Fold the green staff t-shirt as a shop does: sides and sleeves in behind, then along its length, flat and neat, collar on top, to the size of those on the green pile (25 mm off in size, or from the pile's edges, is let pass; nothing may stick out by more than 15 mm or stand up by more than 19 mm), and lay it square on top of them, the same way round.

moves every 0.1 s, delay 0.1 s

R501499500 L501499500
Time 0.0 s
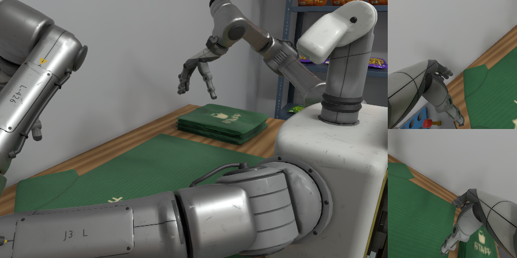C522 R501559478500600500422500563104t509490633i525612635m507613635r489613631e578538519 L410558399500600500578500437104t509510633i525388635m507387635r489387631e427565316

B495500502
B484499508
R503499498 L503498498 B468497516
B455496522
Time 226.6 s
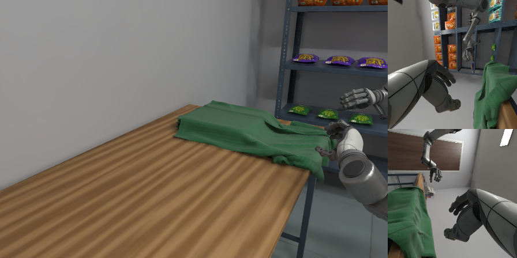C522 R652589542407537502475441423045t514521634i525581635m507582635r489582631e783601529 L596589450468532589432558455044t514479634i525419635m507419635r488418631e620582312

R490486505499502491500t500497500i500502500m500502500r500502500 L491487506492498495500t500503500i500498500m500497500r500498500
R490487506499502491500t500499500i500501500m499500500r500501500e497469528 L490487506492497495500t500501500i500499500m500499500
R489487505499502491500t500498500i500502500m500502500r500502500e495468528 L491487507493497495500t500502500i500498500m500498500r500498500
R489487505499503491500t500499500i500501500m500501500r500501500e493467527 L491487508493497495500t500501500i500499500m499500500r500499500
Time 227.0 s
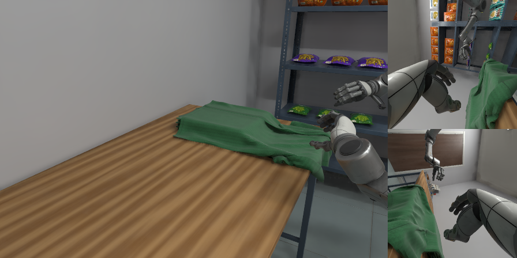C522 R647585544413549503465443426049t513518634i525583635m506583635r489584631e782589540 L592585453467544583439557446049t513482634i525417635m507416635r488416631e612573314

R489488505499503491500t500498500i500502500m500502500r500502500e492468525 L490488508493496495500t500502500i500498500m500498500r500498500
R489488505499503491500t500499500i500501500m500501500r500501500e489466524 L490488507493495494500t500501500i500499500m500499500r500499500
R488488505499503491500t500498500i500502500m500502500r500502500 L491488507493495494500t500502500i500498500m500498500r500498500
R488489505499504491500t500499500i500501500m500501500r500501500 L490489508493495494500t500501500i500499500m500499500r500499500
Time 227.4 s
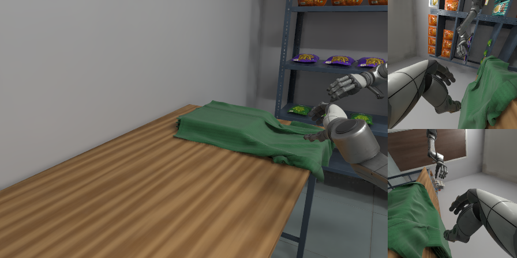C522 R642581547421560505455447428052t513517634i525585635m507585635r489586631e779575551 L588581456467556576447556436052t513483634i525415635m507415635r488414631e605564317

R489489505498504490500t500498500i500502500m500502500r500502500 L490489508493495494500t500502500i500498500m500498500r500498500
R489489505498504490500t500499500i500501500m500501500r500501500 L490489508493495493500t500501500i500499500m500499500r500499500
R489490505498505491500t500498500i500502500m500501500r500501500 L491490508493495493500t500502500i500498500m500499500r500498500
R489491505498505491500t500499500i500501500 L491490508494495493500t500501500i500499500r500499500
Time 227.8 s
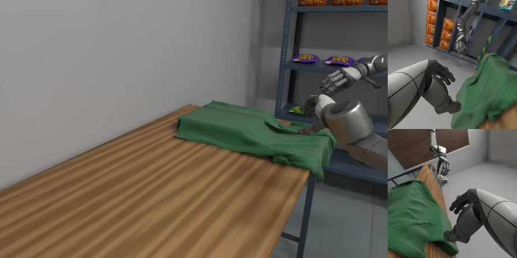C522 R638577549431572508443453433055t513515634i525587635m507587635r489587631e773563558 L583577460467566567457553427055t513485634i525413635m506413635r488413631e598553321

R489491504498505491500t500498500i500501500m500501500r500501500 L492491507494495493500t500502500i500499500m500499500r500499500
R490491503497505491500t500499500 L493491506494494493500t500501500
R491491503497505492500t500498500i500502500m500502500r500502500 L493492506495494493500t500502500i500498500m500498500r500498500
R491492503497505492500t500499500i500501500m500501500r500501500 L494492507495495494500t500501500i500499500m500499500r500499500
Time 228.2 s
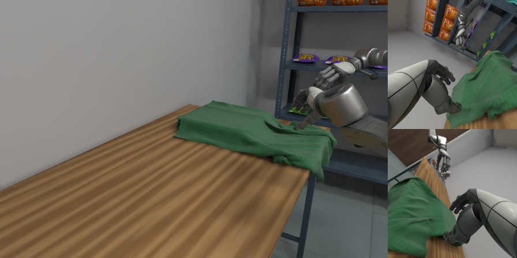C522 R633574551442581509433458439058t513514634i525588635m507588635r489588631e765558562 L579574463470575559469551420058t513486634i525412635m506412635r488412631e593543326

R491493502496505492500t500498500i500502500m500502500r500502500 L494493507495495494500t500502500i500498500m500498500r500498500
R490493502496506492500t500499500i500501500m500501500r500501500 L494493507494494493500t500501500i500499500m500499500r500499500
R491493501496506492500t500499500i500501500m500502500r500502500 L494493506494494493500t500502500i500499500m500498500r500498500
R491493501496506492500m500501500r500501500 L494492506493494493500t500501500m500499500r500499500
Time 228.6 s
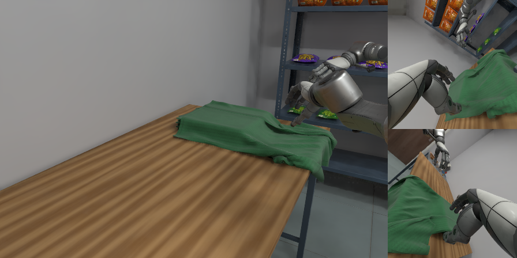C522 R629572553452587509423464447061t512512634i525590635m507590635r489590631e758555564 L576572466473582550481546414061t512488634i525410635m506410635r488410631e589536331

R491493501496506492500t500499500i500501500m500501500r500501500 L495493507493494493500t500501500i500499500m500499500r500499500
R490493500496507492500 L495493508493494493500
R490494500496507493500t500498500i500502500m500501500r500501500 L495494508492493493500t500501500i500498500m500499500r500499500
R491494500496507493500t500499500i500501500 L495494507492493493500i500499500
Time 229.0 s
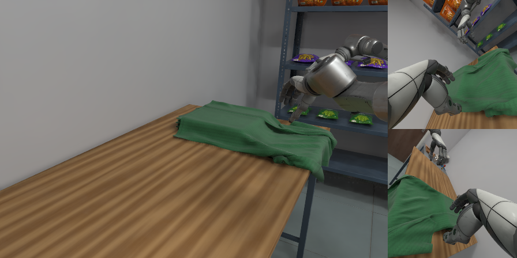C522 R625570553464593507415470457063t512511634i525590635m507591635r489591631e750553566 L574570468479589539493539408063t512489634i525410635m507409635r488409631e586527337

R491494499495507493500t500498500i500502500m500502500r500502500 L496494507492493492500t500502500i500498500m500498500r500498500
R491495499495507493500t500499500i500501500m500501500r500501500 L496494507492492492500t500501500i500499500m500499500r500499500
R491495499495508493500t500498500i500501500m500501500r500502500 L496495508492492492500t500502500i500499500m500498500r500499500
R491495498495508492500t500499500m500501500r500501500 L496495508492492492500i500499500m500499500
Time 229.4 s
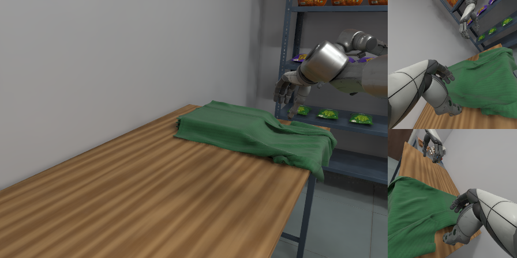C522 R622568553475597503408477468066t512510634i525592635m507592635r489593631e742551567 L572568471486595527507528404066t512490634i525408635m507408635r488407631e584520344

R492496498496507493500t500499500i500501500r500501500 L497495507493492492500m500499500r501499500
R493496498496507495500 L498496506494493493500
R495497498497505496500 L498497504495494495500r500499500
R497498499498504497500 L499497502497496497500
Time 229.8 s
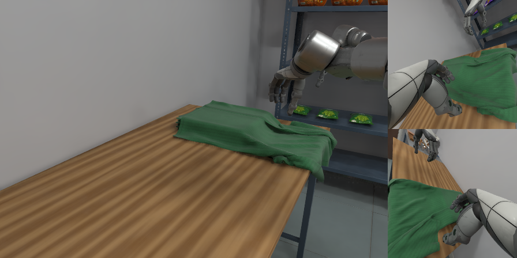C522 R618567552484599499404484479068t512509634i525593635m507593635r489594631e734548567 L571568474495599516520517403068t512491634i525407635m507407635r489406631e582516352

L500498501498498498500
hold
R501499499500500500500
hold
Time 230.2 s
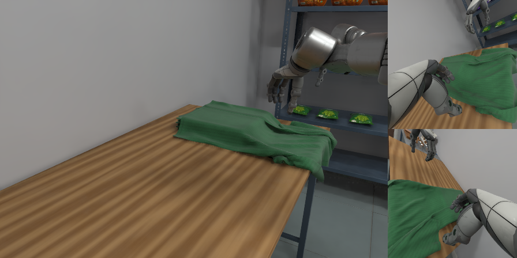C522 R618567552486599498403486482068t512509634i525593635m507593635r489594631e732548567 L570567474497599513523513404068t512491634i525407635m507407635r488406631e581514354

hold
B503500500
B510500500
B520500500
B529500500
